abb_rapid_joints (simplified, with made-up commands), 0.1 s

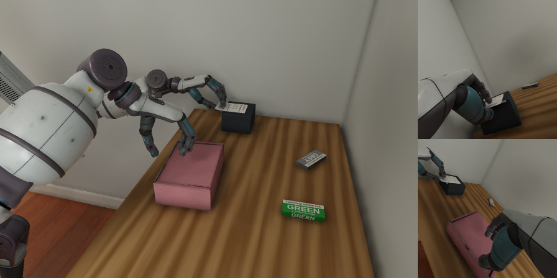R joints 75 20 -56 108 26 -88 45, 720 77 130, 3 1 -100, 95 30 3, 50, tips 21 23 154, 30 94 155, 6 93 154. L joints 37 19 19 93 59 -32 -34, 826 474 86, 73 -13 -68, -69 -5 -73, 12, tips 21 -41 154, 30 -74 155, 6 -73 155. Torso joints 438. Base. Camera 889 -539 534, -9 85 -51, 100 9 -1
T_ROB_R: MoveAbsJ [75.0,20.2,-55.6,107.9,25.8,-87.5,44.6], v10, fine, tool0;
T_ROB_R: g_MoveTo 50.5;
T_ROB_R: Set_thumb [21.3,22.6,153.7];
T_ROB_R: Set_index [29.7,93.6,154.6];
T_ROB_R: Set_middle [6.0,93.4,154.5];
T_ROB_L: MoveAbsJ [36.6,19.5,18.5,93.3,59.2,-32.1,-33.6], v10, fine, tool0;
T_ROB_L: g_MoveTo 12.0;
T_ROB_L: Set_thumb [21.4,-41.4,153.6];
T_ROB_L: Set_index [30.0,-74.1,154.9];
T_ROB_L: Set_middle [5.9,-73.4,155.0];
Set_torso [438.4];
Set_base [0.0,0.0,0.0];

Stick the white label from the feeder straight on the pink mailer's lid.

T_ROB_R: MoveAbsJ [75.0,20.2,-55.6,107.8,25.8,-87.5,44.6], v10, fine, tool0;
T_ROB_R: g_MoveTo 50.2;
T_ROB_R: Set_thumb [21.5,22.6,153.7];
T_ROB_R: Set_middle [6.0,93.3,154.5];
T_ROB_L: MoveAbsJ [36.8,19.5,18.4,93.0,59.2,-31.9,-33.7], v20, fine, tool0;
T_ROB_L: g_MoveTo 2.1;
T_ROB_L: Set_thumb [21.4,-46.4,153.6];
T_ROB_L: Set_index [30.0,-68.1,154.9];
T_ROB_L: Set_middle [5.9,-67.4,155.0];
Set_base [-0.1,0.0,0.0];
